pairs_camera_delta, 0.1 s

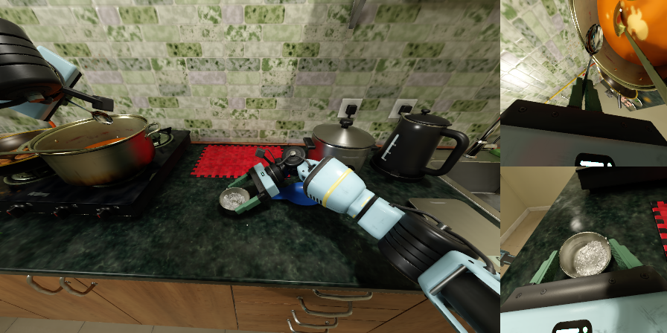R -43 94 509, -85 53 6, -29 -55 78, 91. L -414 -153 368, -58 -13 80, -42 89 -16, 7. Camera 415, 0 -81 -58

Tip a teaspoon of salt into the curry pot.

R: position x=+0 y=+0 z=+0 grip=-6 | L: position x=+1 y=-2 z=+0 rotation rx=+0.5 ry=-0.1 rz=+3.9 grip=-3
